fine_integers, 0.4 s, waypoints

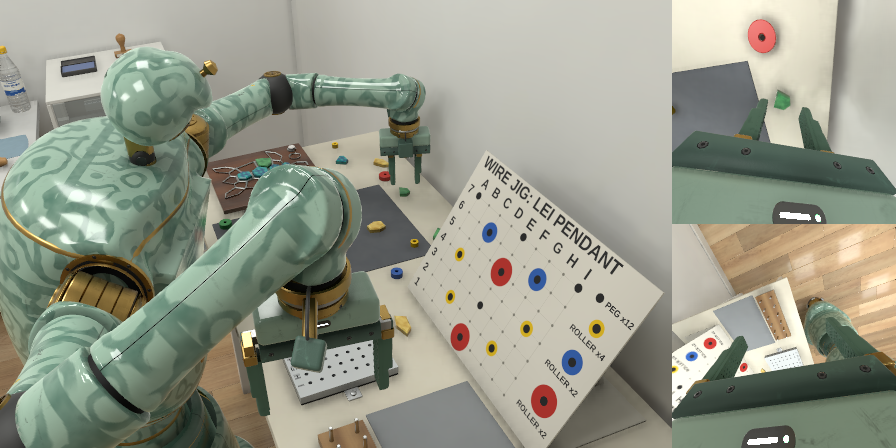R 419 -399 314, 0 1 -100, -97 -26 -1, 110. L 550 472 41, 2 0 -100, 100 2 2, 45. Base. Camera 473 -843 812, -6 83 -56, 100 3 -5
41897,-39937,31391,-24860,19090,5,11000,54991,47165,4099,21959,22314,214,4489,0,0,0

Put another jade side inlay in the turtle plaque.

41900,-39938,31388,-24860,19090,3,11000,54958,47158,1629,22069,22108,153,3589,4,-13,0
